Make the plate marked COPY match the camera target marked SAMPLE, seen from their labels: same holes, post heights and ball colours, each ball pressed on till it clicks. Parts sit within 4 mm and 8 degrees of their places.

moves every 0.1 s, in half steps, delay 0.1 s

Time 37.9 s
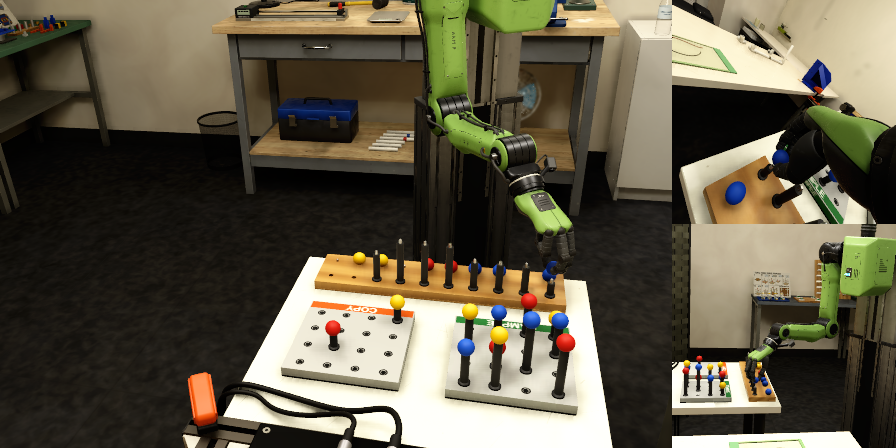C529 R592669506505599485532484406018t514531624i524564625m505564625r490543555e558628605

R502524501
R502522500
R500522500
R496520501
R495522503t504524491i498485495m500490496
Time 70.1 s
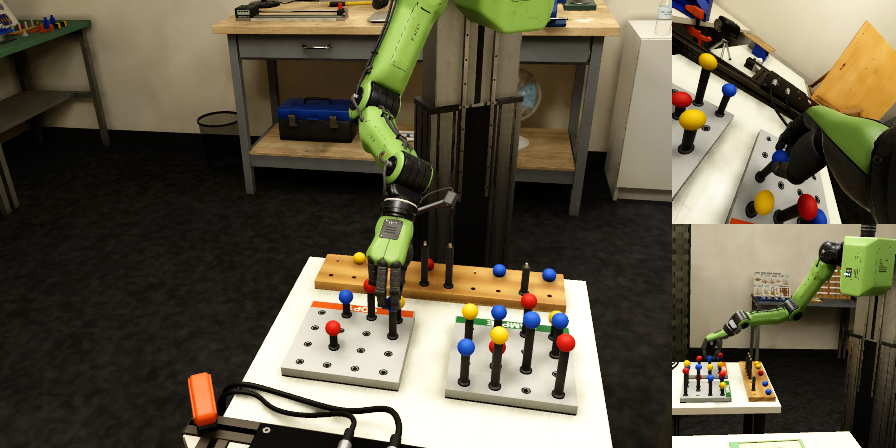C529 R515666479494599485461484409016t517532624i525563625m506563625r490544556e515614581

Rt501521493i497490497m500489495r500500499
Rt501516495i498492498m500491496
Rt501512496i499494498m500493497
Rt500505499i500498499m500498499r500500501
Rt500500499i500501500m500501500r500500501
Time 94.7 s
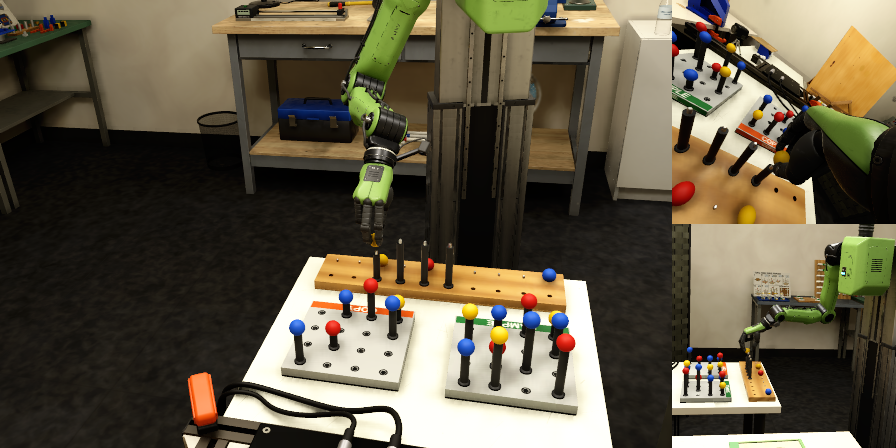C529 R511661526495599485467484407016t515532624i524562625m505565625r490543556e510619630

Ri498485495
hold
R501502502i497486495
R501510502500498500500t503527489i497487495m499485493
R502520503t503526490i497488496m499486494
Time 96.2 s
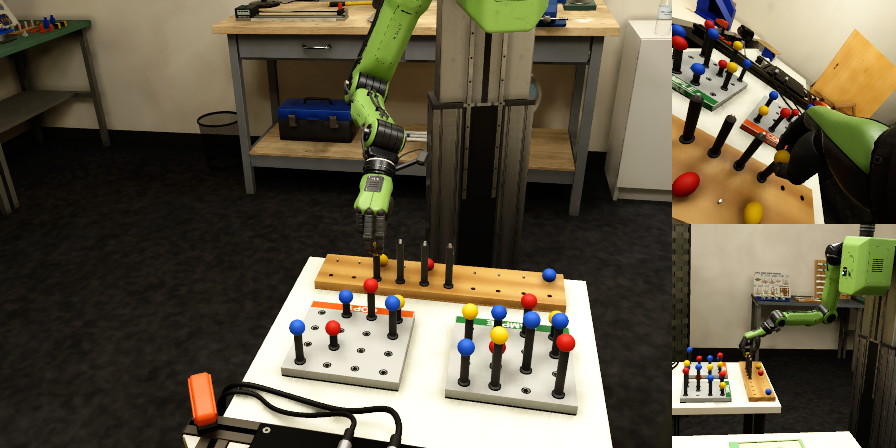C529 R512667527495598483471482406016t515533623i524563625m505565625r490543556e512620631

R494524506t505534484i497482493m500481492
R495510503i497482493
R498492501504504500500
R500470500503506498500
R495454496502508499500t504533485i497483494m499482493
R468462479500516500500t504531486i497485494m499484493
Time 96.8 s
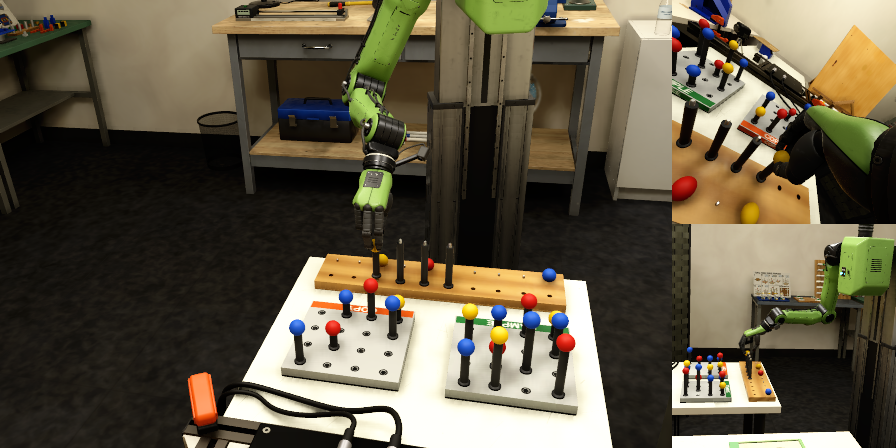C529 R511663527495599485467484407016t515532624i524562625m507565625r490543556e511619631

R437480457500524500500t503529487i497486495
R417490439501528502500t503528488m499485493
R413490430501528502500t503527489i498487495m499486494
R421488420500524500500t503526489
R432486412500518500500i498487496
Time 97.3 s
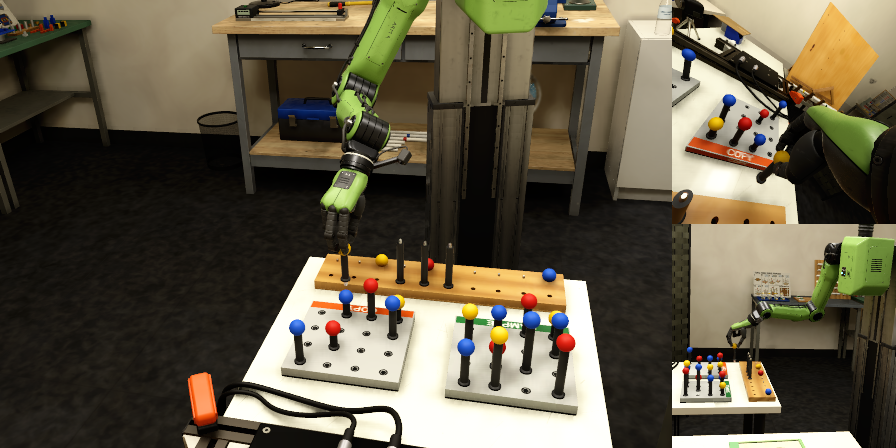C529 R493659513492599487448485416016t515532624i524562625m506565625r490543556e505617617

R444486405500510500500i498488496
R456488405498506501500t503527489i498487496
R468490422
R478492444
R489494472t502526489
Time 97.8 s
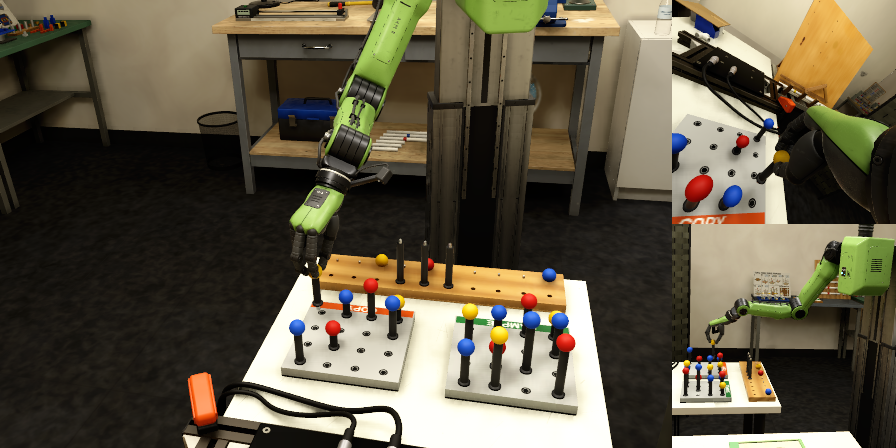C529 R482656491491599488442485420016t515532624i525562625m505565625r490543556e508614592

R495496491t502525490i497488495
hold
hold
hold
R500512496500498500500t503528488i498486495m500485493
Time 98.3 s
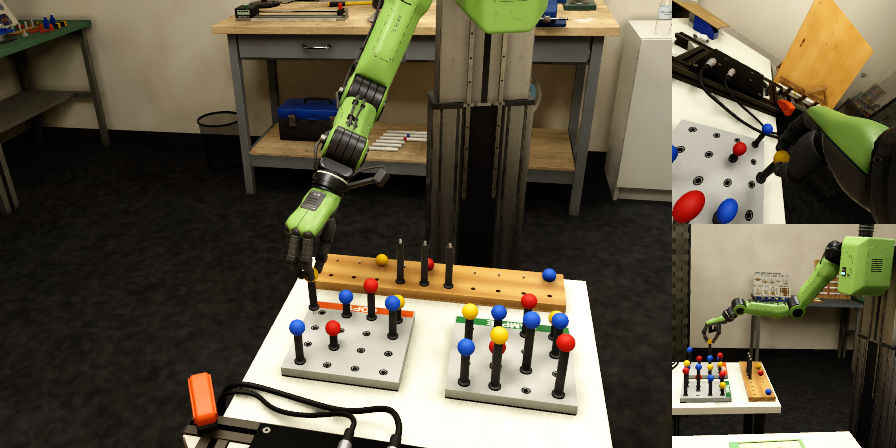C529 R481656488491599487442484420016t515532624i524563625m505565625r490543556e508612588

R498524492500496500500
R499532494500496500500t503529488
R498530497500496500500
R500526500t503528488
R501522502500498500500
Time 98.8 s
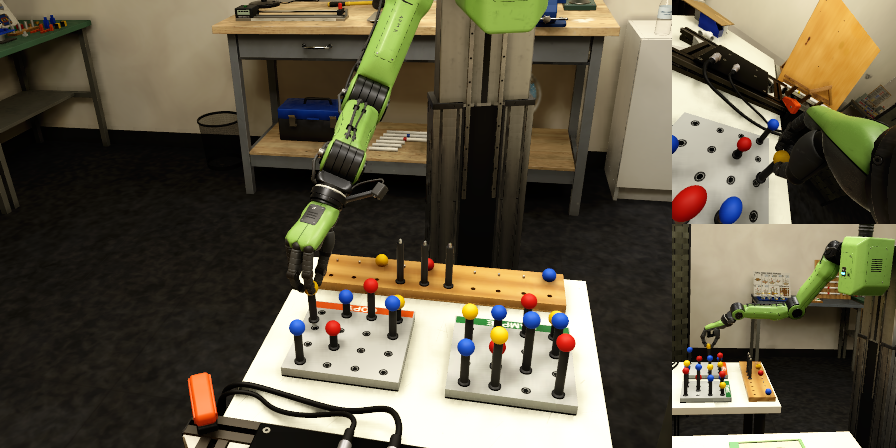C529 R480662487491599487444484418016t515532624i525562625m506565625r490543556e510612586

R503524505500496500500
R503528510
R500530509t503529487i497485495m500484493
Rt503531486i496484494m500482493
Rt504532485i496483494
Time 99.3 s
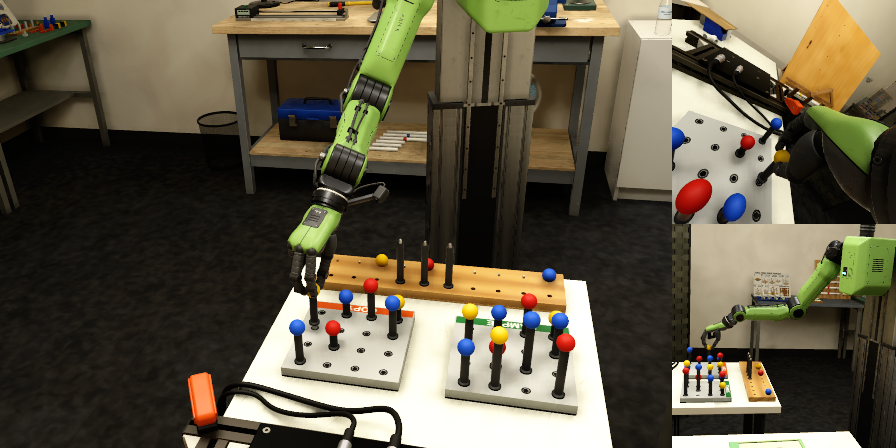C529 R481664487491598485446482418016t515533623i525563625m506566624r490543556e510613587

hold
R498526508t504532485
R496508505503504498500
R494490501503506498500
R496480497
R501472497t504530487i497484494m499483493
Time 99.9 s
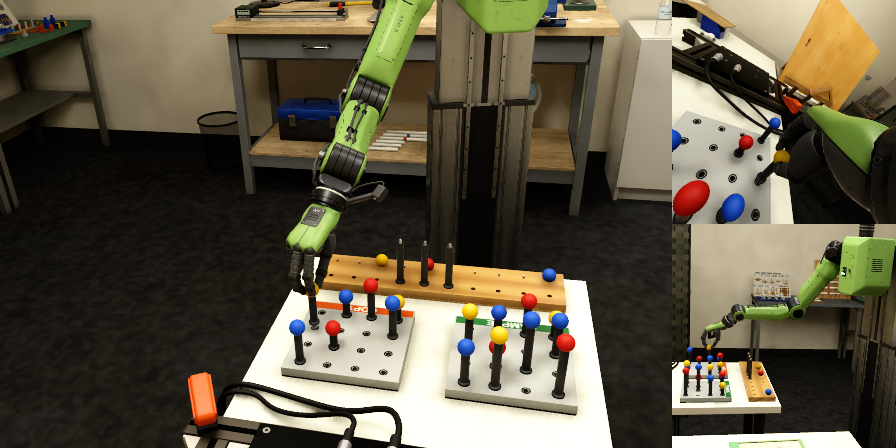C529 R480663488491599486444484419016t515533623i524563625m507566625r490543556e510613587

R503480501500502500500t503529487i497485494
Rt503528489i498486495m499484494
Rt503527489m499485494
Rt503526489
Rt503525490i497487496
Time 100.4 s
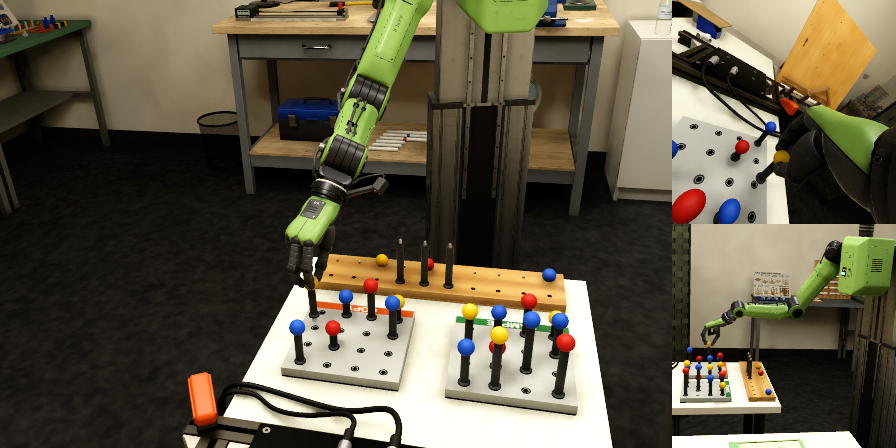C529 R480659487491599487443484419016t515533624i525562625m506566625r490543556e509612587

Rt503524490i497488496m500486494
R500500500
R498506501
R499512503t502524491
R499514503500498500500
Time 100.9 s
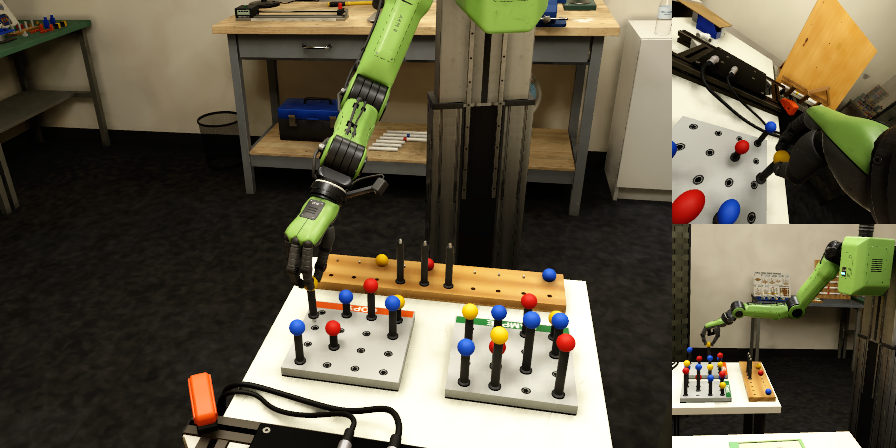C529 R480660487491599487443484419016t515533624i524563625m507566625r490543556e509612587

R501514502
R500518500500498500500
R500522500
R504524503500496500500
R505520504
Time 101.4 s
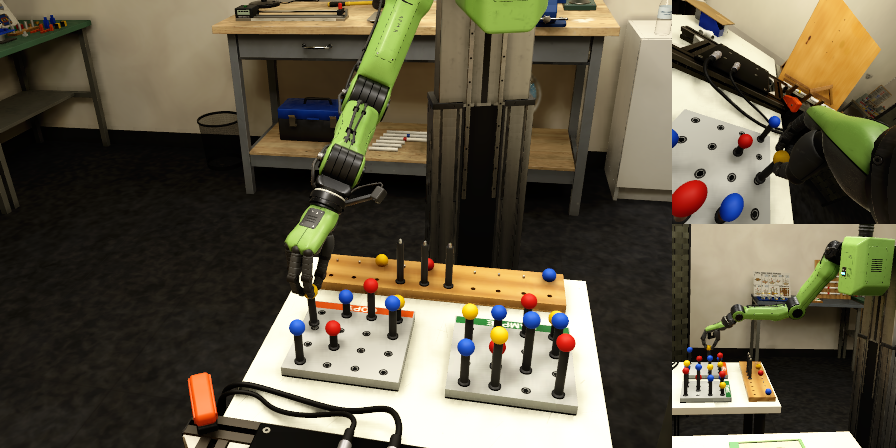C529 R480665487491599487444484418017t515532624i524563625m507565625r490543556e510613587

R503512505t503525490
hold
R500506500t503526489
R500506500
R501506502503500501500
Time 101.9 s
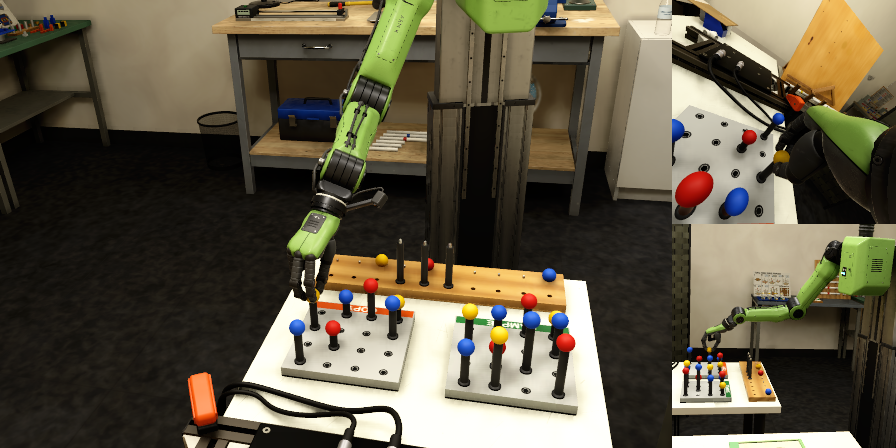C529 R481667488491599486446483418017t515532624i524563625m507565625r490543556e511613587

Rt502521493i498490497m499489496
Rt501507498i499497499m500496499
Rt500499500i500501500m500501500
Rt500498500i500502500m501502500
Rt500497500i500503500m500503500
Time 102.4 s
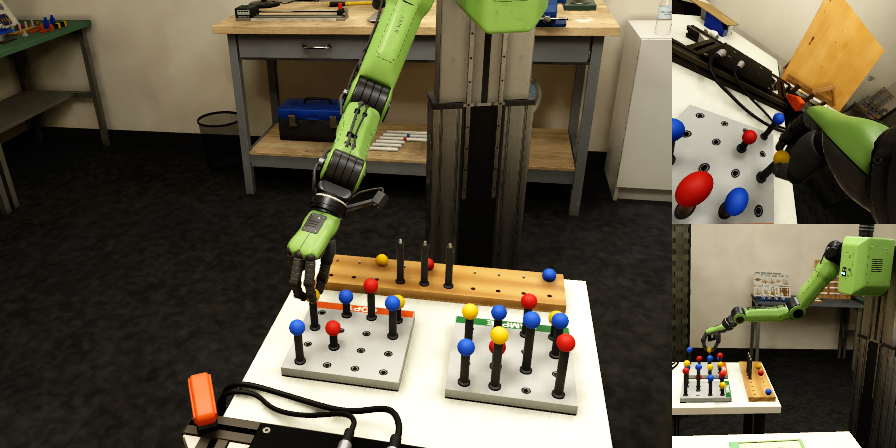C529 R481667488491599486446484417020t515531624i524564625m506567625r490543556e511613587

Rt500496500i500504500m500504500
Rt500493500i500507500m500506500r500498504
Ri500505500m500503500r500497506
Rt500497500i499502500m500499500r500498507
Rm500498500r500499506
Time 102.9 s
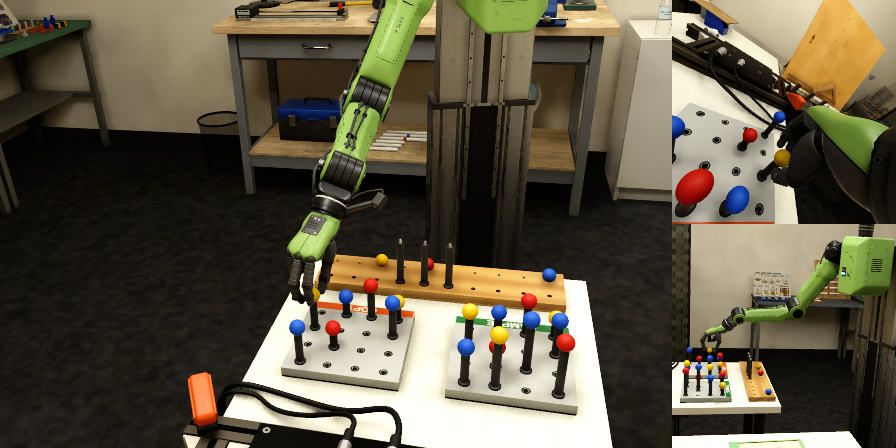C529 R481667488491599487446484417033t515523624i524571625m506573625r490541560e511613587

R500496500r500500504
R500484500500502500500r500500503
R501470502500504500500
R511464515
R523468533
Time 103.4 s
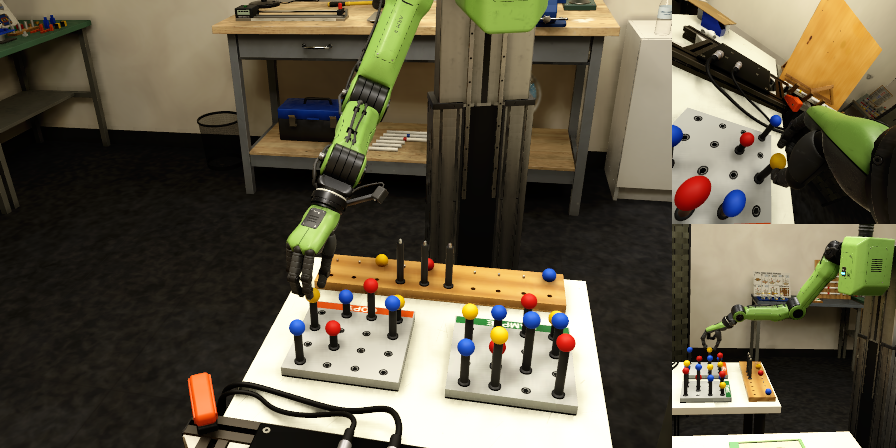C529 R481663488491599487444484418032t515523624i523570625m506571625r490541566e510613587

R537476557500498500500
R546482573500496500500
R553490583500492500500
R557494585500490500500
R560496586500488500500
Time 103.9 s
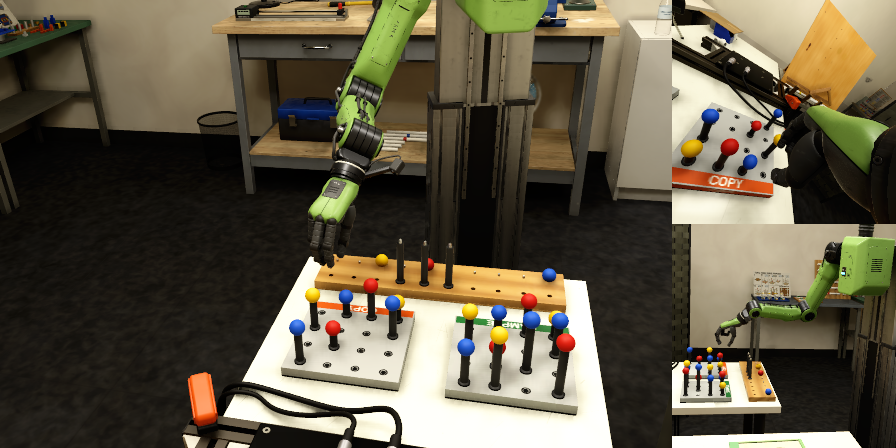C529 R492658506491599486448484416032t515523624i523570625m506571625r490541566e507617605

R559494584502486499500
R560494586502484499500
R560496586500482500500
R557496585500480500500
R553496578500480500500
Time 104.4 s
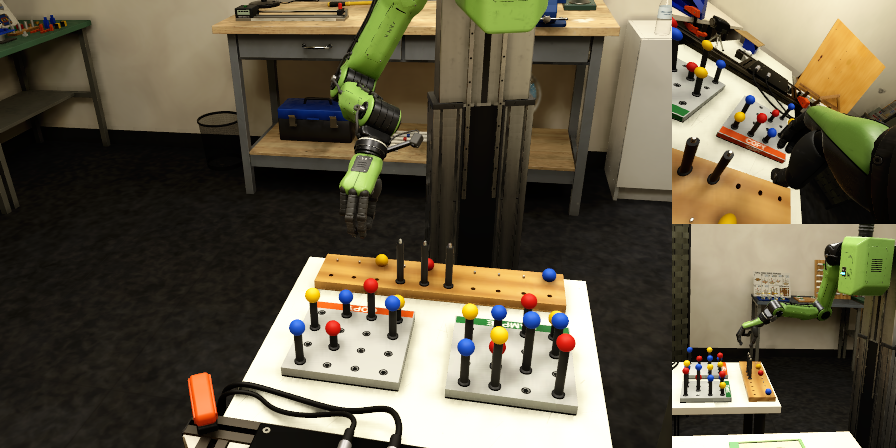C529 R506656528494599485460484410032t515523624i523570625m506571625r490541566e504616628

R543498561500482500500
R532500544502486499500
R520500523
hold
R503502501
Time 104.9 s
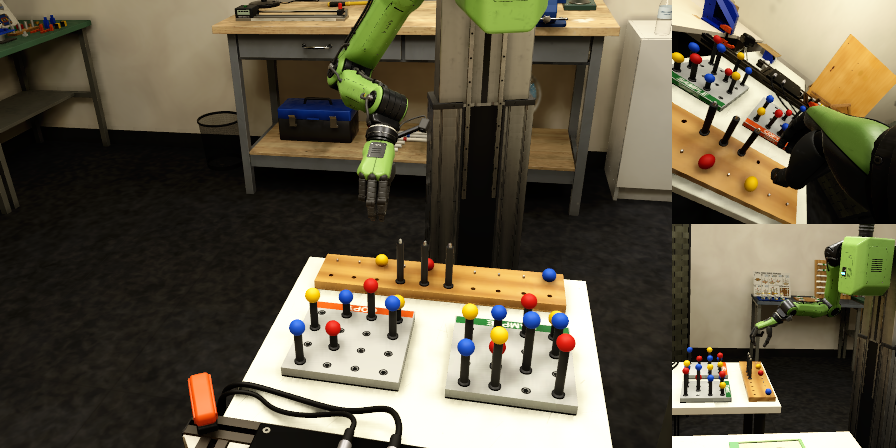C529 R514655540495599485471484406032t515523624i523570625m506571625r490541566e503612642

R500502500500500500500
hold
R501504502
R501520502500496500500
R501542502500494500500
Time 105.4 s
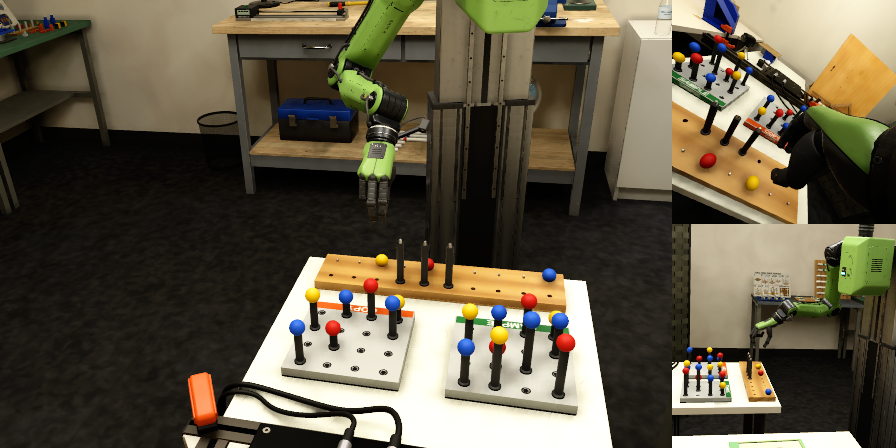C529 R514656540496599485472484405032t515523624i523570625m506571625r490541566e503612642

R500564500500492500500
R500578500500492500500
R502582499500494500500
R502578499500494500500
R500562500
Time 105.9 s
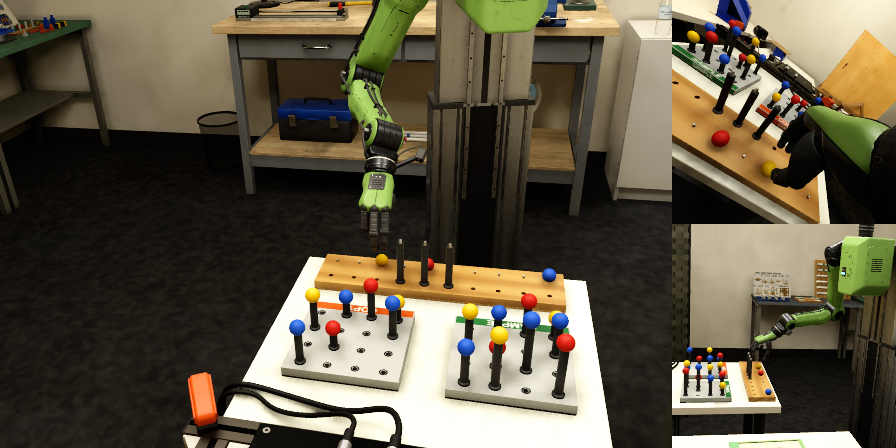C529 R515674540496599485478485404032t515523624i523570625m506571625r490541566e511616643

R498542501
R500522500
hold
hold
hold
hold
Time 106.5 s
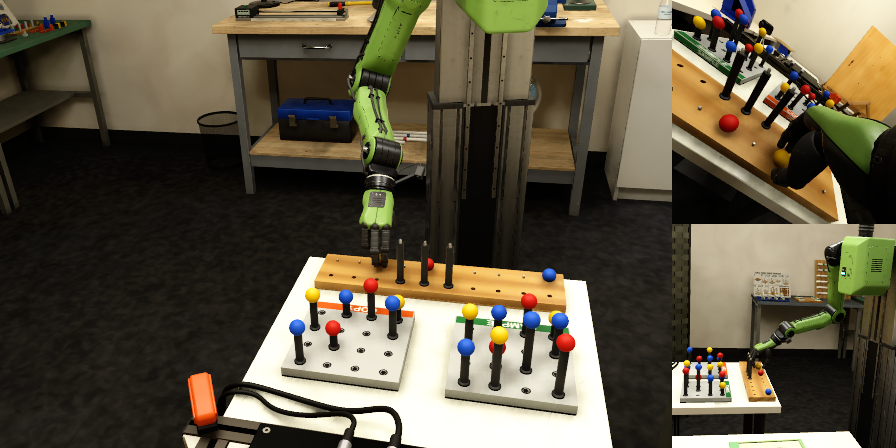C529 R515682540497599485479485403032t515523624i523570625m506571625r490541566e515618642

Rt500503500i500496500m500495500
Rt500510500i500495500
Ri500495500m500495500
Rt500503500i500495500m500495500
Rt500504499i500497499m500496499
Rt502518494i499490497m499490496r500500498
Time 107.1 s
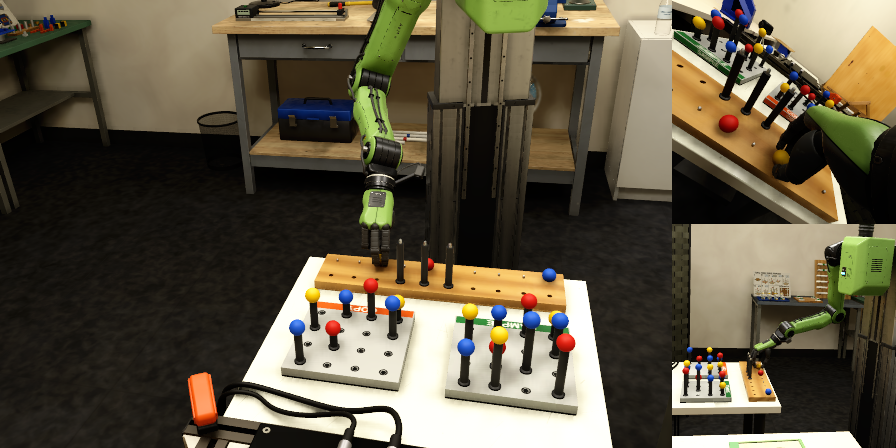C529 R515682540497599485479485403022t515529625i524565626m506565626r490541566e515618642

Rt504533486i498485494m499485492r500500497
Rt504536483i498483494m499484492
R500498500t504535484i497482494m499483492r500500497
R500486500r500500497
R500470500i497482493
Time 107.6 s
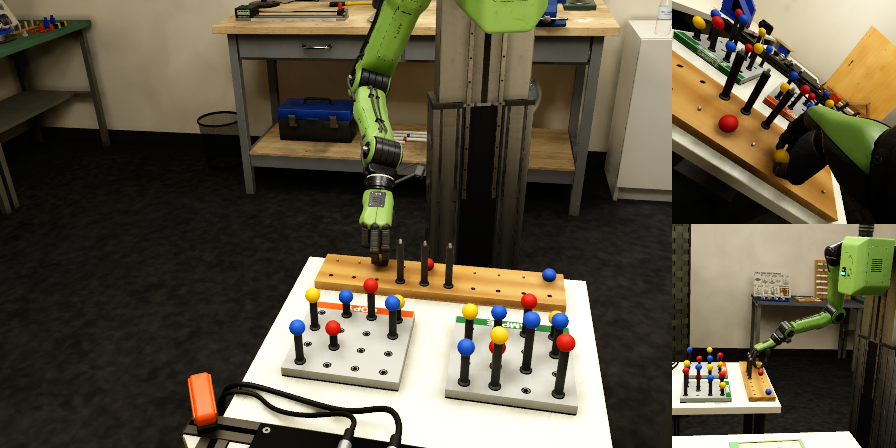C529 R514682540497599485479485403017t516532624i524564625m505564625r490541562e515618642

R503450498500502500500t503533485i498481493r500500497
R508436493500504500500
R521424481500504500500t502532486i497482494m501484493r500501497
R534420467
R549428452t502530487i497484494m501485493r500501498
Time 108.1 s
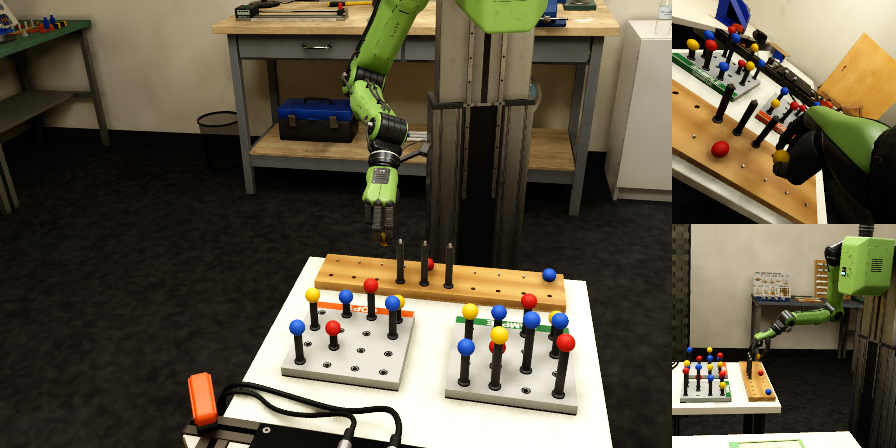C529 R517666537496599485477484404016t516532624i524564625m505564625r490541558e511617642

R557442443500496500500t502529487r500501498
R561454441500492500500t501528488i498484494m500485493
R557468443500488500500t501527489i498485495m500486494r500501499
R545488457500490500500
R528504473500492500500
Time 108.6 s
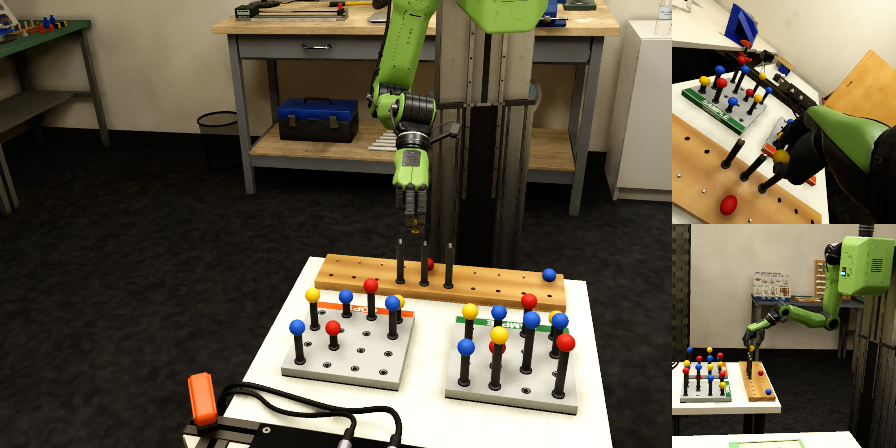C529 R532653523497599485482484403017t516532624i524564625m505564625r490543556e526625627

R514506488
Rt501526489i497486495
hold
R502500499
hold
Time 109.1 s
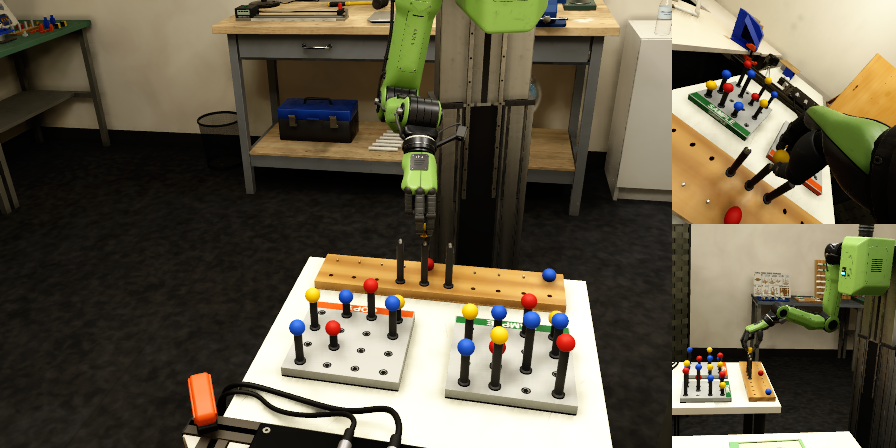C529 R534654521498599485485484402017t515532624i523564625m505564625r490543555e531626623

R503508501t501528489i498485495
R502518503500498500500
R502524503
R501524502
R499522503
